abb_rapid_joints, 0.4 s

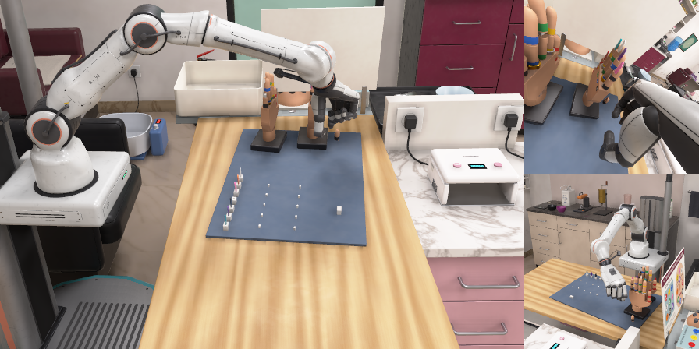R joints -6 43 65 20 65 -92, 771 201 89, 0 0 -100, 46 89 0, 18, tips 24 39 154, 24 95 156, 9 62 105, -14 57 94, -31 55 85. Torso joints 441. Base. Camera 714 -1308 823, -8 86 -50, 100 8 -2
MoveAbsJ [-6.1,43.0,65.4,20.1,65.2,-92.0], vmax, fine, tool0;
g_MoveTo 18.4;
Set_thumb [24.1,38.6,154.4];
Set_index [24.1,94.8,156.2];
Set_middle [9.2,61.9,105.2];
Set_ring [-13.8,56.9,94.1];
Set_little [-30.6,55.3,84.5];
Set_torso [440.7];
Set_base [0.0,0.0,0.0];

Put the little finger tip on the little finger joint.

MoveAbsJ [-10.1,50.1,54.5,18.6,68.4,-93.7], vmax, fine, tool0;
Set_thumb [24.0,38.1,154.4];
Set_index [24.2,94.7,156.1];
Set_middle [9.2,62.0,105.3];
Set_ring [-13.8,56.9,93.4];
Set_little [-30.3,55.3,84.7];
Set_base [0.1,0.1,0.0];
